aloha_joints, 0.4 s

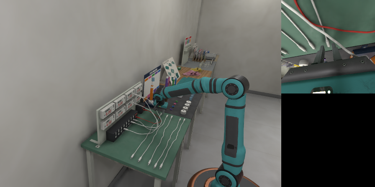R joints 30 5 112 -28 57 85, 567 -400 31, -8 -42 -91, 98 -19 0, 24. Base. Camera 470 1011 795, 18 -90 -39, -97 -22 5
[0.529, 0.088, 1.962, -0.497, 0.997, 1.485, 0.22, 0.000, 0.000, 0.000]

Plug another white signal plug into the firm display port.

[0.529, 0.099, 1.979, -0.505, 0.972, 1.501, 0.22, 0.000, 0.000, 0.000]
